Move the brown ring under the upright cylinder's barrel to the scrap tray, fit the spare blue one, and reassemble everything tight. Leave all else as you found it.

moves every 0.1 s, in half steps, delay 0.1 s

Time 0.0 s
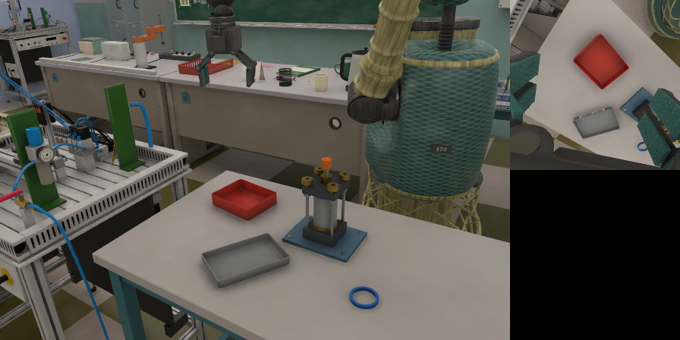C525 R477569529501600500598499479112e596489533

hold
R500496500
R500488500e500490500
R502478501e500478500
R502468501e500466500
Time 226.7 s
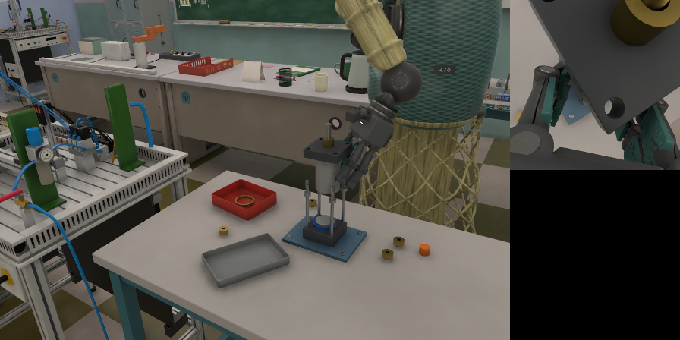C525 R543610470447584490481500598053e530469538

R502538501e509526472
R502530501e505520477
R497520501
R496512499
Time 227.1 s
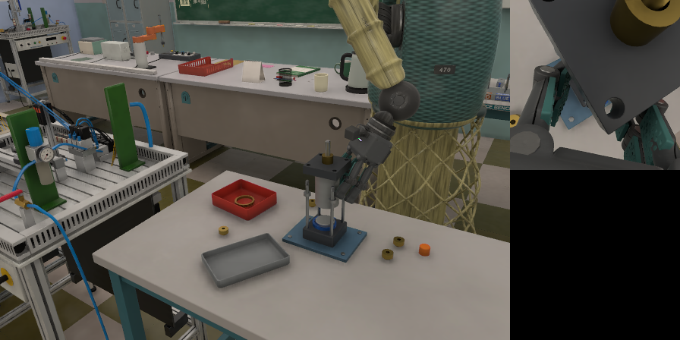C525 R543619470447584490481499598053e530474533

R497504501
R499498502
R502496501
R502494501499500504500
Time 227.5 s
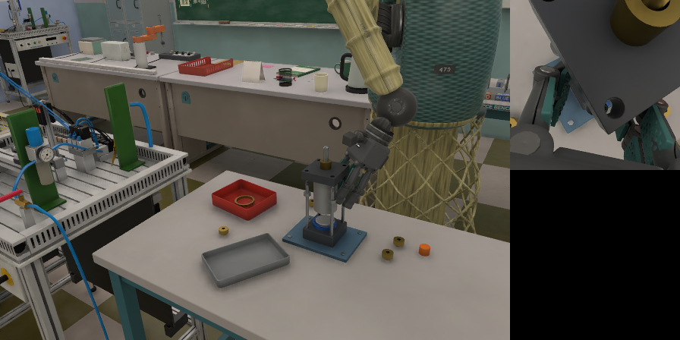C525 R542621470447584490481500598053e530475533

hold
hold
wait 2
R503496502
R503498502
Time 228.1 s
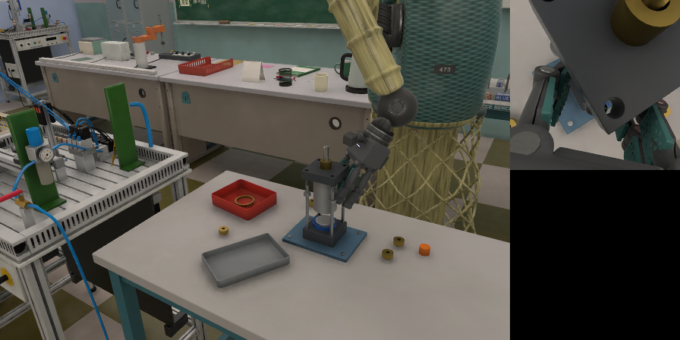C525 R542621470447584490481500598053e531475532

R503502502
R502504501
R502504501
R503504499
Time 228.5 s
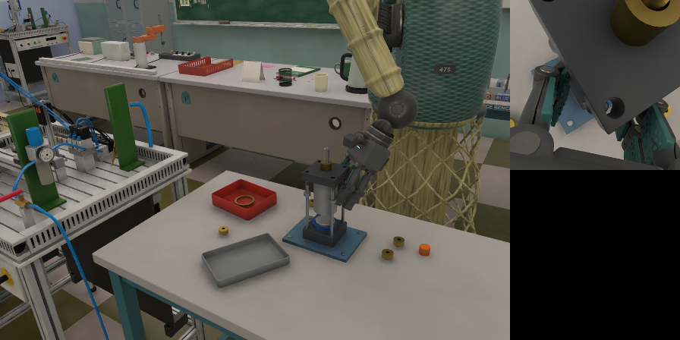C525 R542622470447584490481499598053e531476531

R503504499
R502502501
hold
hold
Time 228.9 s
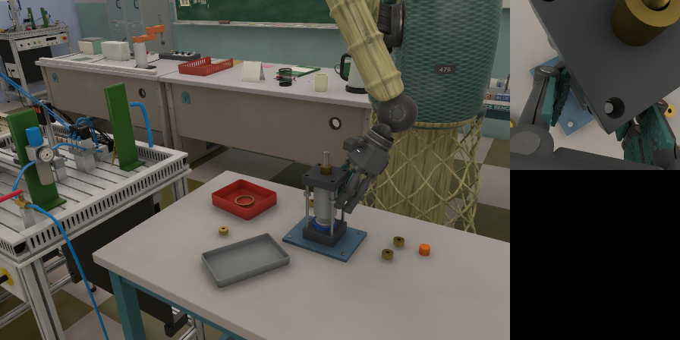C525 R542624470447584490481500598053e532477530

hold
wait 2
R504494501
hold
hold
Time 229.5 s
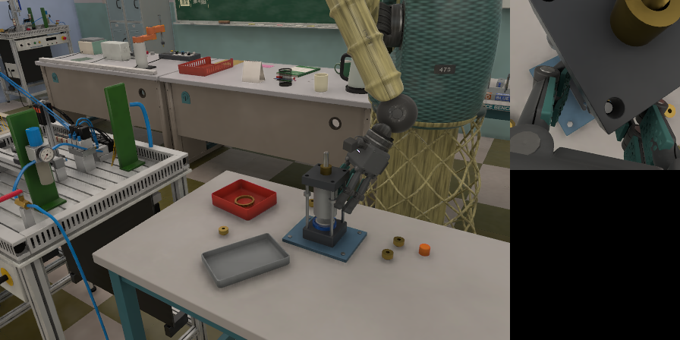C525 R542624470447584490481500598053e532477530

hold
R502506501e495510497
R502516501e497516491
R501518503e503514488
